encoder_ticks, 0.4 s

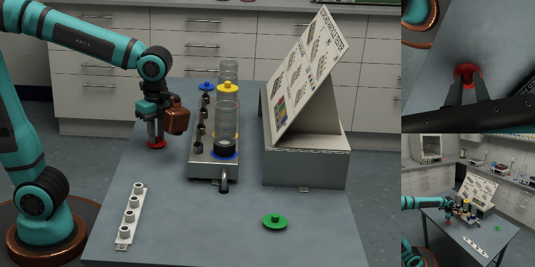R joints -25 -20 127 0 73 39, 400 161 26, 0 0 -100, 23 97 0, 21. Base. Camera 1331 -956 753, -51 74 -44, 81 58 2
1760,1815,3493,2050,2882,2488,21,0,0,2048

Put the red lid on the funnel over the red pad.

1760,1813,3484,2050,2891,2488,0,0,0,2048
